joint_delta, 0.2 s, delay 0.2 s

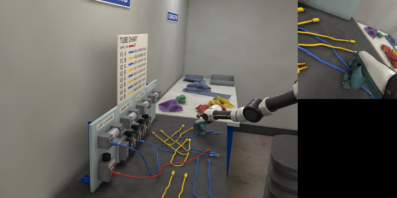R joints 45 27 26 10 -39 21, 569 -566 836, 3 5 -100, 78 -63 0, 18, tips 17 24 106, 17 70 107, 6 44 74, -10 40 66, -22 39 59. Torso joints 425. Base. Camera 189 1030 1510, 41 -87 -26, -90 -43 3

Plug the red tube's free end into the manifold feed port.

R491502521502487504501t500500500i500501500m500500500r500500500l500500500 B500500500
